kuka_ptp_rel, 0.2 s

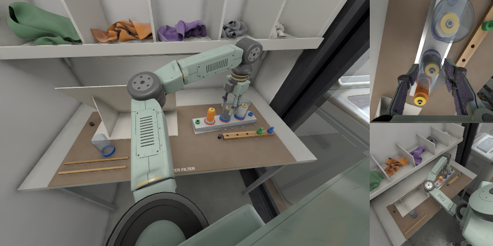R joints 5 105 80 88 75 100 -11, 568 -417 921, 0 0 -100, -100 -9 0, 52. Torso joints 578. Base. Head -24 47. Camera 228 -32 1307, 62 -28 -73, -41 -91 0

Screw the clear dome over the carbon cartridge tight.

PTP_REL {A1 0.16, A2 -0.81, A3 -0.77, A4 -0.05, A5 0.76, A6 0.76, A7 23.18}
GRIP(46.6)
